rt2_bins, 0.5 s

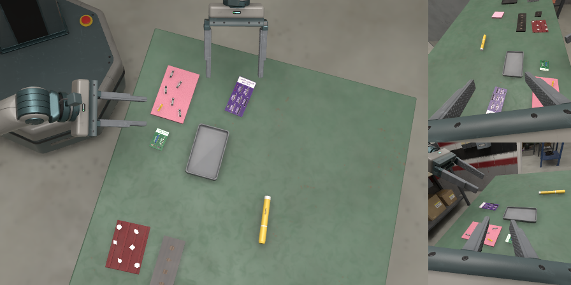R 594 203 940, 19 88 -44, 88 -35 -31, 47. L 581 453 959, 70 -24 -67, -35 -94 -3, 117. Camera 1167 61 2394, -28 18 -94, 37 93 7

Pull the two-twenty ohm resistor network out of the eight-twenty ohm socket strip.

0 93 205 101 104 105 115 220 120 140 86 152 184 107 28
